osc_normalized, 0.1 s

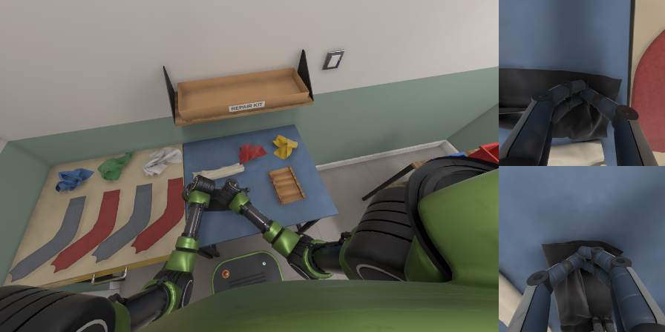R 451 -18 798, 0 0 -100, -98 20 0, 0, tips 0 -7 144, 12 3 145, -12 5 146. L 458 155 799, 0 -2 -100, 29 96 -2, 0, tips 0 9 144, 12 -4 146, -12 -4 146. Base. Camera 99 -16 1669, 51 -12 -85, -23 -97 0

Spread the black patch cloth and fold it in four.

[-0.008, 0.000, -0.005, 0.000, 0.000, 0.000, 0.26, 0.000, -0.015, -0.007, 0.000, 0.058, -0.005, 0.000, 0.056, -0.006, 0.000, 0.008, -0.003, 0.000, 0.000, 0.000, 0.40, 0.000, 0.023, 0.001, 0.000, -0.010, -0.004, 0.000, -0.035, 0.002, 0.000, 0.000, 0.000]
